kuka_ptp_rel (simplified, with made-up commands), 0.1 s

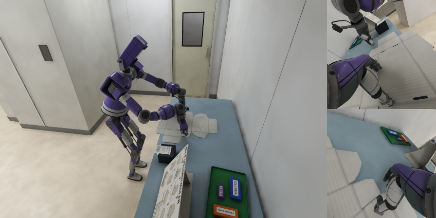R joints 70 22 -54 74 22 -98 95, 574 -176 39, -9 15 -99, 50 -85 -17, 30, tips 16 16 107, 16 78 107, 6 43 74, -10 40 66. L joints 67 30 -54 80 75 -66 -42, 519 68 45, -1 2 -100, -25 97 2, 90, tips 15 6 124, 21 -99 125, 4 -99 126, -12 -100 122. Torso joints 477. Base. Camera 675 -1299 995, -19 82 -54, 98 20 -4

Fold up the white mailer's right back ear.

R: GRIP(30.4)
L: PTP_REL {A1 -0.22, A2 -0.79, A3 -0.14, A4 -0.33, A5 -0.06, A6 0.36, A7 -0.41}
L: GRIP(89.5)
